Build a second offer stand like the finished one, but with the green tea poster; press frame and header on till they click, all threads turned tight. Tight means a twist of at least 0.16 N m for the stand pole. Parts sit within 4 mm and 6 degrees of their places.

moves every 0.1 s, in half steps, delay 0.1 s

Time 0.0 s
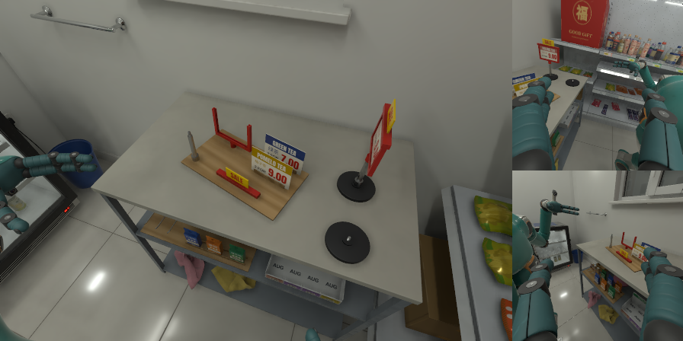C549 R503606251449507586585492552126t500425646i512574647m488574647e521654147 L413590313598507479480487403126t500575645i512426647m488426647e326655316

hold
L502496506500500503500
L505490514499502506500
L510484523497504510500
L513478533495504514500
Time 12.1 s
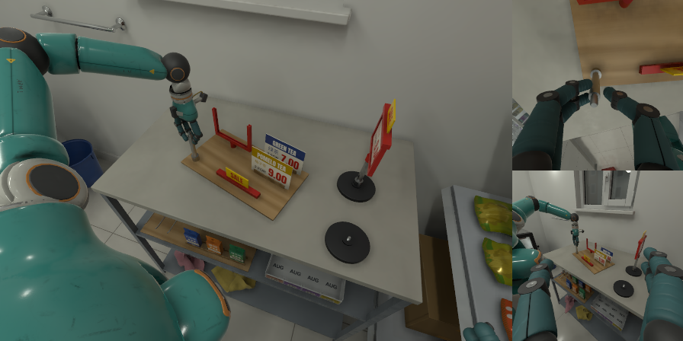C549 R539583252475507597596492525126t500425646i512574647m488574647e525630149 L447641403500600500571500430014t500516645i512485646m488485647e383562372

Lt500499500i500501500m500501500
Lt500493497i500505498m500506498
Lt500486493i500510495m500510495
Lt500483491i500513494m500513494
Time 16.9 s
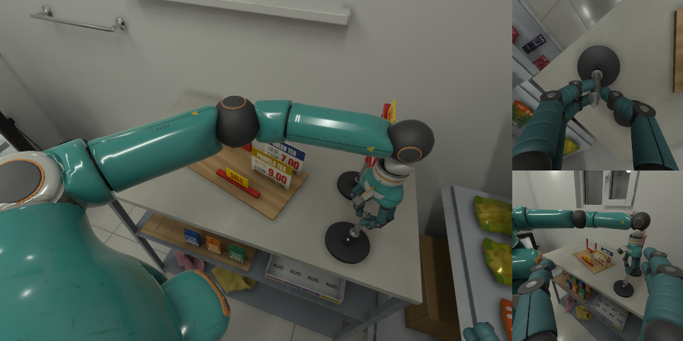C549 R539583253475507597596492525126t500425646i512574647m488574647e525630149 L562634326502600497448504585004t500511644i512489646m488490646e488580344

L496508502
L497510500
L500510500
L500510500
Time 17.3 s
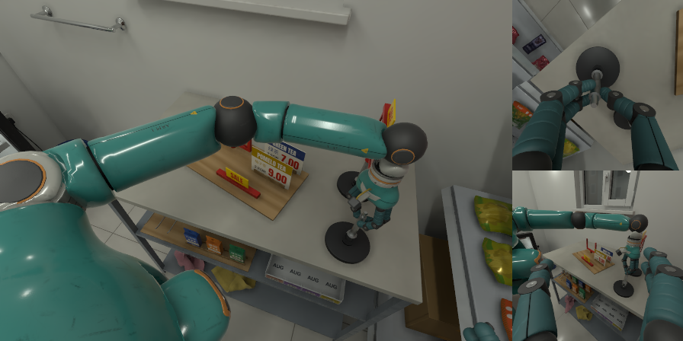C549 R539583252475507597596492525126t500425646i512574647m488574647e525630149 L561636326503600496447505585004t500511644i512489646m488490646e487581345

L500510500
L500512500
L500508500
L500504500
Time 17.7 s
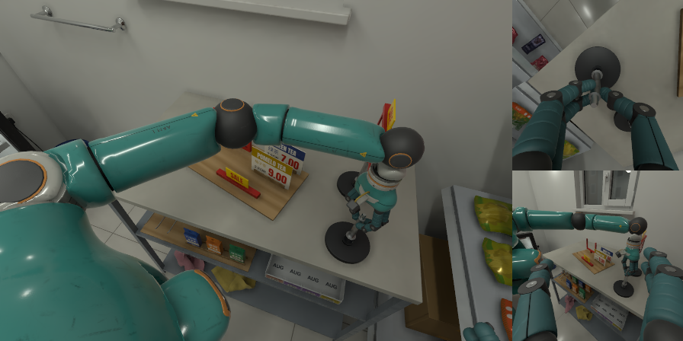C549 R539583253475507597596492525126t500425646i512574647m488574647e525630149 L561638326503600496447505585004t500511644i512489646m488490646e487582345

L500500500
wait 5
L498500499500502500500
L500500497506508502500
L500500497507522504500
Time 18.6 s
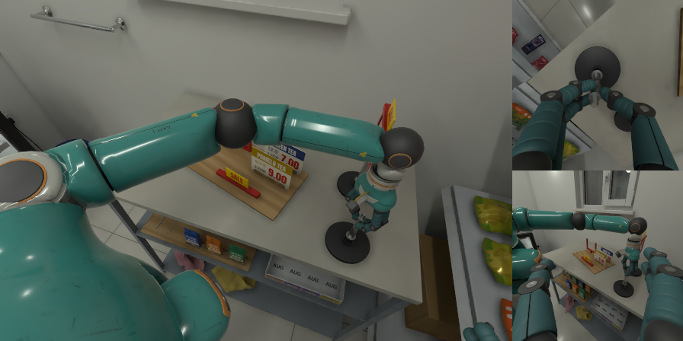C549 R539583253475507597596492525126t500425646i512574647m488574647e525630149 L561638326502600498450503586004t500511644i512489645m488490646e488582345

L501502498505550504500
L501502498503576503500
L501502498502584501500
L501502498499586502500
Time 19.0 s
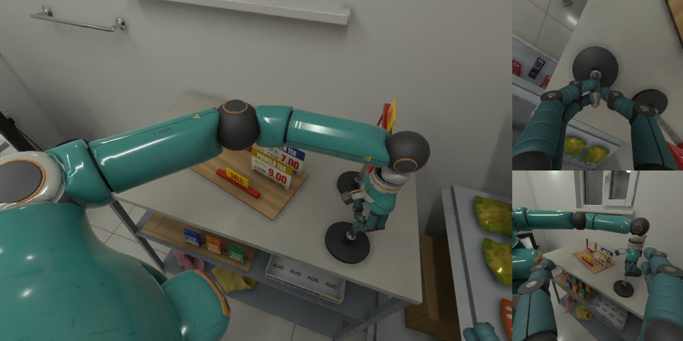C549 R539583253475507597596492525126t500425646i512574647m488574647e525630149 L561638326501600500489500599004t500511644i512490645m488490645e489581343

L501502498499586502500
L503502497500586503500
L503502497500586503500
L503502497499586502500
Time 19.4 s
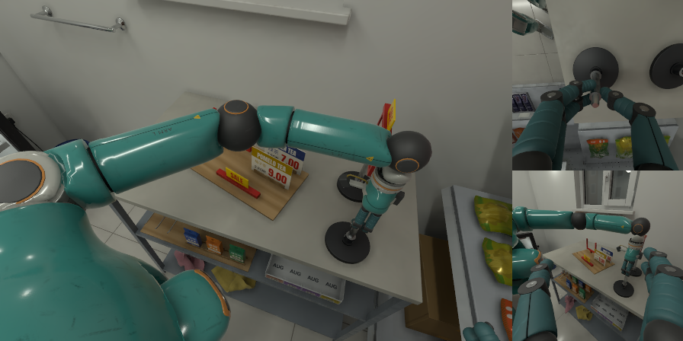C549 R539583253475507597596492525126t500425646i512574647m488574647e525630149 L562638326500600500551500586004t500511644i512490645m488490645e489581342

L501502496500588500500
L501500496500588500500
L501502496499586502500
L501502496500586503500
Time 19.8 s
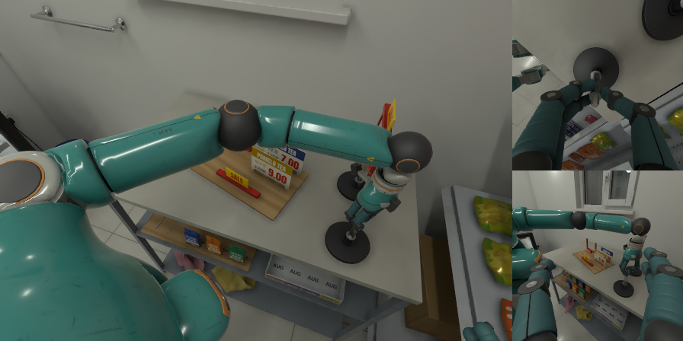C549 R539583253475507597596492525126t500425646i512574647m488574647e525630149 L562638326501600500593500536004t500511644i512490645m488490645e489581342

L498502496502586501500
L498502496500586500500
L498502496499586502500
L498502496499586502500
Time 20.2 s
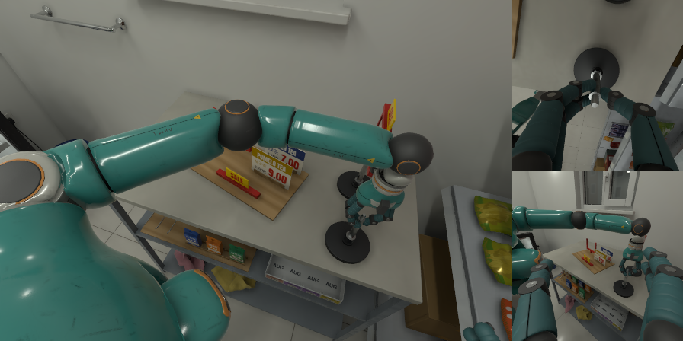C549 R539583253475507597596492525126t500425646i512574647m488574647e525630149 L562638325501600500593499464004t500511644i512490645m488490645e489580342

L498502496499586502500
L497500497499586502500
L495500496500586503500
L495502496502586501500
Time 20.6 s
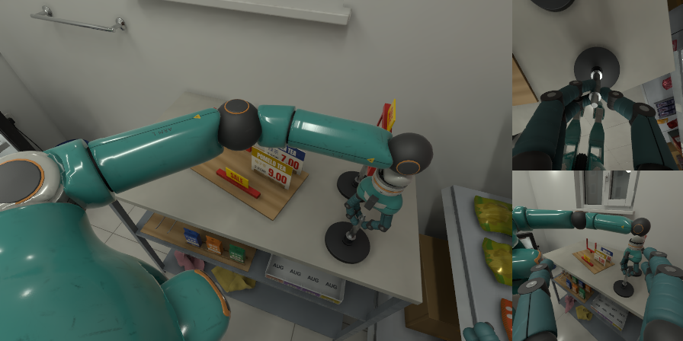C549 R539583253475507597596492525126t500425646i512574647m488574647e525630149 L562638325500600500559499419004t500511644i512490645m488490645e489580342

L497502497500586500500
L496500499499586502500
L496502499499586502500
L496502499500586503500
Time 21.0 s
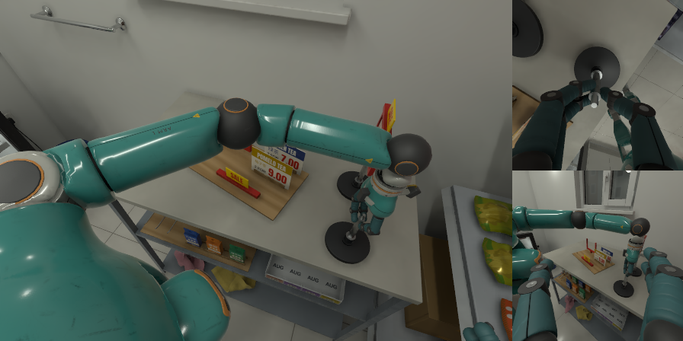C549 R539583253475507597596492525126t500425646i512574647m488574647e525630149 L562638325501600500498500400004t500511644i512490646m488490646e489580343

L496502499500588503500
L497502500499586502500
L496502502499586502500
L496502502500586503500
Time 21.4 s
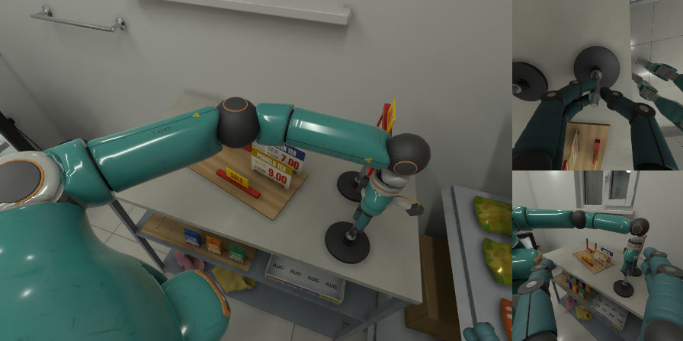C549 R539583252475507597596492525126t500425646i512574647m488574647e525630149 L561638325501600500437500422004t500510644i512490646m488490646e489580343

L497502500500586503500t500487494i500513495m500513495
L499502502499586502500
L497502503499586502500
L499502502500586500500
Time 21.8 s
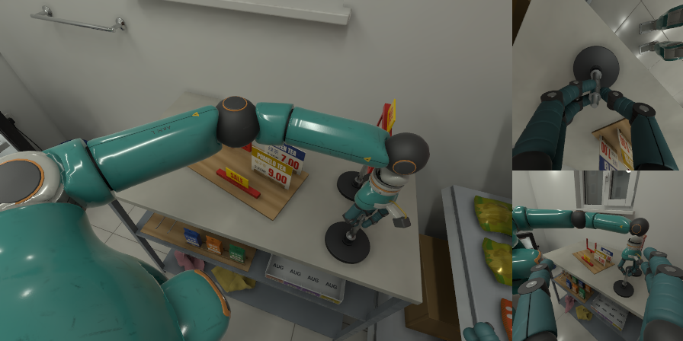C549 R539583253475507597596492525126t500425646i512574647m488574647e525630149 L561638325501600500403500476004t500511644i512490646m488490646e488580344

L499502502502560501500
L499502502502526501500
hold
hold
